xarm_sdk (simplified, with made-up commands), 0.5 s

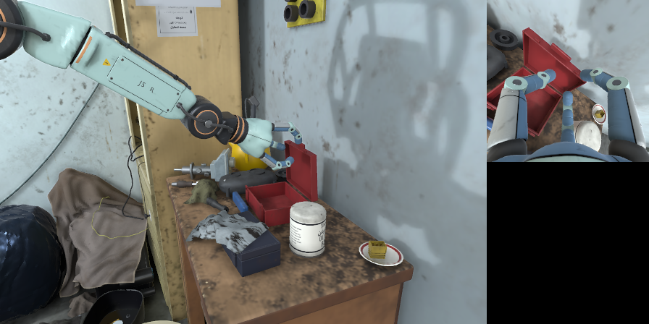R 662 364 868, 77 47 -44, 53 -85 1, 42, tips 0 -30 147, 26 15 147, -23 13 146. Camera 563 -358 1084, -2 95 -32, 100 1 -4
arm.set_servo_cartesian([661.5, 364.1, 867.8, 178.1, -64.1, 33.6])
arm.set_gripper_position(252)
arm.move_thumb(0.0, -30.4, 147.0)
arm.move_index(26.4, 15.3, 146.7)
arm.move_middle(-22.8, 12.8, 146.3)

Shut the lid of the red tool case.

arm.set_servo_cartesian([659.1, 405.3, 851.5, 179.2, -69.2, 34.9])
arm.set_gripper_position(251)
arm.move_index(26.3, 15.3, 146.8)
arm.move_middle(-22.9, 12.8, 146.2)
